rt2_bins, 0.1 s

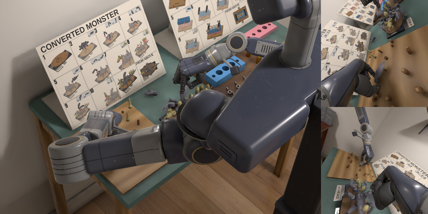R 447 -85 119, 13 32 -94, 45 82 34, 0, tips 21 44 80, 17 47 124, 6 44 75, -10 40 66, -22 39 60. L 505 172 32, 17 9 -98, -53 85 -1, 10, tips 15 -29 125, 15 -65 125, 7 -43 74, -10 -40 66, -21 -39 59. Base. Camera -402 787 1345, 50 -46 -73, -66 -75 1

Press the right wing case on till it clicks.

0 128 128 124 128 128 128 255 128 128 128 128 128 128 128 128 128 128 128 128 128 128 128 128 128 128 128 128 128 227 128 128 128 128 128 128 128 128 128 128 128 128 128 128 128 128 128 128
